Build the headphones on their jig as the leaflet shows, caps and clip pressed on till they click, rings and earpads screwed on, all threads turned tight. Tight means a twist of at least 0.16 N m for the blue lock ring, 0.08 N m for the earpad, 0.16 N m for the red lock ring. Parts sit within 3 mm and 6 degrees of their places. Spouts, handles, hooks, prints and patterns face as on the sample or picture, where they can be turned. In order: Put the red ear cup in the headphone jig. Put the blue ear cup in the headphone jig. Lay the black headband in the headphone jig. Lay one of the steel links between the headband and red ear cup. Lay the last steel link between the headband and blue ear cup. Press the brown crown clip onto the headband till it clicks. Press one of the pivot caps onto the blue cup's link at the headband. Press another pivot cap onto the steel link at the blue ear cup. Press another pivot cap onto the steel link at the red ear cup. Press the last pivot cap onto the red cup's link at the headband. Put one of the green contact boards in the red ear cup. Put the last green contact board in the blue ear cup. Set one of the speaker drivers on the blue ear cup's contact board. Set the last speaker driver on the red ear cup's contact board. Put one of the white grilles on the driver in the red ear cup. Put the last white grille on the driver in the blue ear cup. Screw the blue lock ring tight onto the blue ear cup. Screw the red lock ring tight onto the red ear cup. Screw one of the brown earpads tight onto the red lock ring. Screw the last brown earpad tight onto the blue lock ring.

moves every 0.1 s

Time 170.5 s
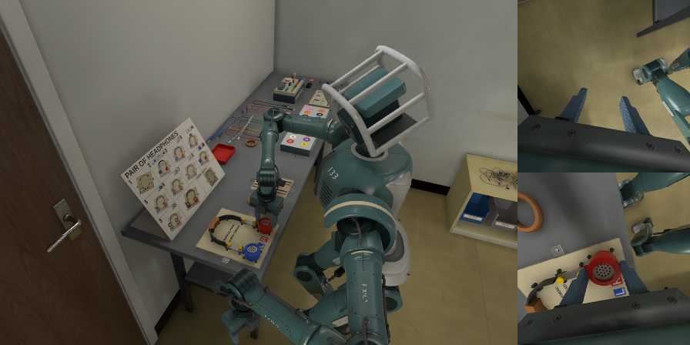C538 R506729461500600500590500457055e515662535 L491724357500600500573500569057e547656310

hold
R500500500500504500500
R500500500500524500500
R500500500500547500500
R500500500500559499500
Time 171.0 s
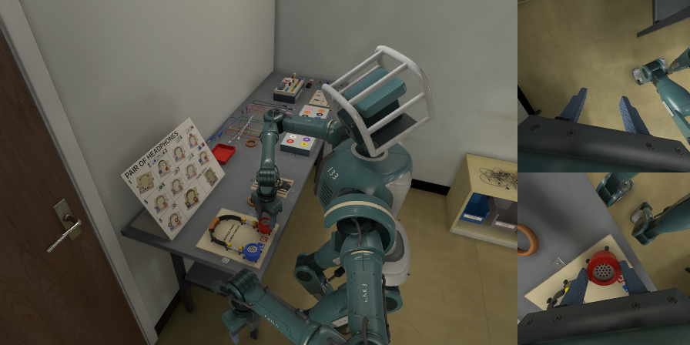C538 R506729461500600500564500423055e515663535 L491724357500600500573500569057e547656310

R500500500500561499500
R500501500500561500500
R500501501500562500500
R500501501499562499500e502505503
R500501501499562499500
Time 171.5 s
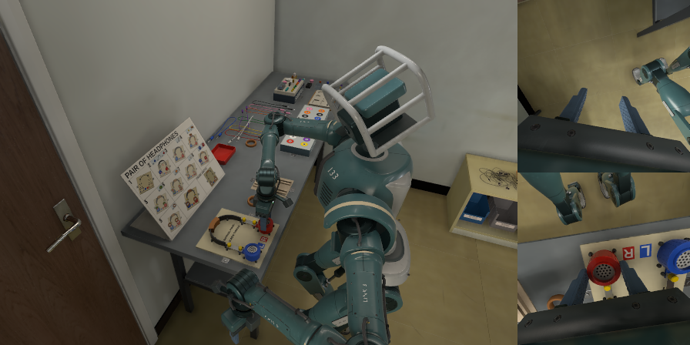C538 R506729461500600499460499408055e516667535 L491724357500600500573500569057e547656310

R500501501500561500500
R500501501500561500500
R500501501500561499500
R500501501500562499500
R500501501500562499500
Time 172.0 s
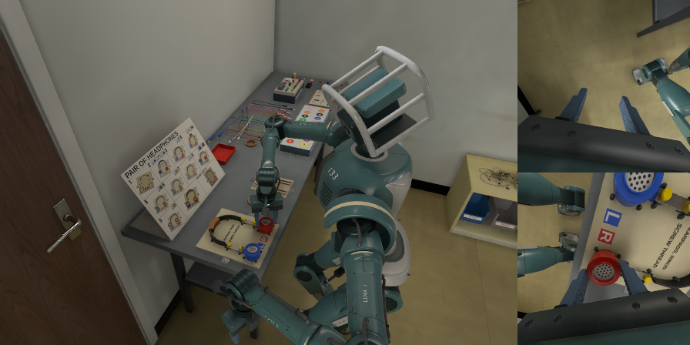C538 R506729461500600499400500494055e517671535 L491724357500600500573500569057e548656310

R500501501500561500500
R500501501500562500500
R500501501500562499500
R500501500500561499500
R500501500500561499500
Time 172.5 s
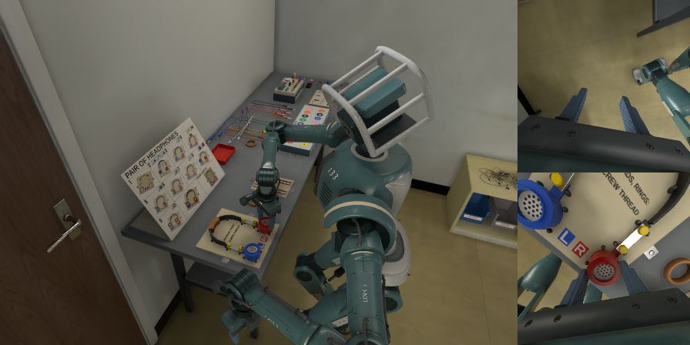C538 R506730461500600500449500586055e518677535 L491724357500600500573500569057e548656310

R500501500500561499500
R500501500500562500500
R500501500500562500500
R500501500500562500500
R500501500499561499500
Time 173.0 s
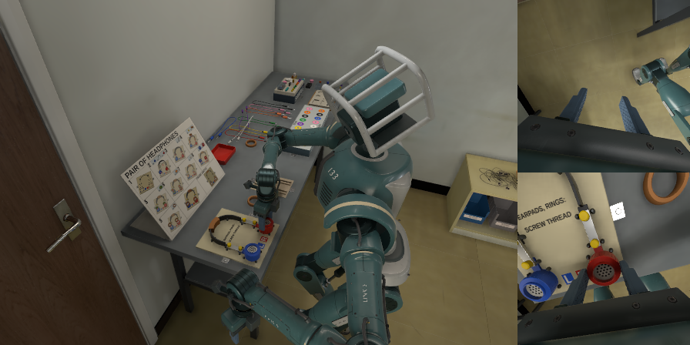C538 R506730461500600500554500584055e520683534 L491724357500600500573500569057e548656310

R500501500499561500500
R500501500500562500500e504511498
R500501500500557499500
R500501500500537499500
R500501500500515500500
